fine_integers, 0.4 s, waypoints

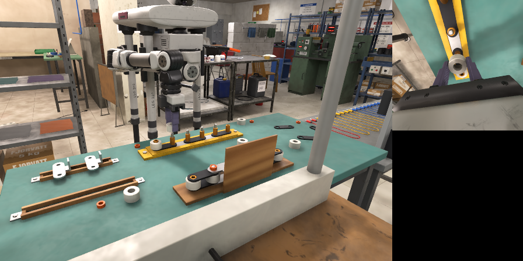R 605 -308 92, 0 0 -100, 100 -9 0, 39. Base. Camera 1289 -702 399, -75 54 -38, 58 81 2
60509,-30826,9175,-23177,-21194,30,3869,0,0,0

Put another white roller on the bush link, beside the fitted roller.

60468,-30822,6853,-23178,-21194,34,49,0,0,0
